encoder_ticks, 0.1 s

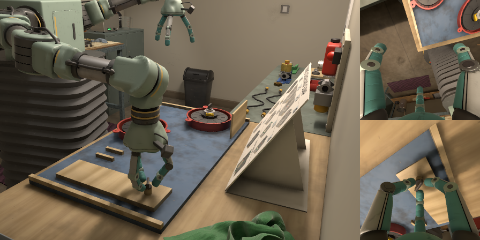R joints 86 49 -92 43 -119 101 -52, 580 -530 57, 0 0 -100, -97 -26 0, 23, tips 0 -20 147, 17 10 146, -17 10 146. L joints 113 26 -91 92 -111 122 -65, 491 108 289, 0 0 -100, 0 -100 0, 142, tips 0 82 147, 71 -41 147, -71 -41 147. Torso joints 368. Base. Camera 767 -1119 452, -18 91 -37, 98 20 3
3028,2604,996,2541,692,3201,1456,23,0,-20,147,17,10,146,-17,10,146,3335,2346,1017,3097,785,3436,1314,142,0,82,147,71,-41,147,-71,-41,147,368,0,0,2048

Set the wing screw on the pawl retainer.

3027,2604,997,2541,692,3201,1456,16,0,-15,147,13,8,146,-13,8,146,3335,2346,1017,3097,785,3436,1314,142,0,82,147,71,-41,147,-71,-41,147,368,0,0,2048
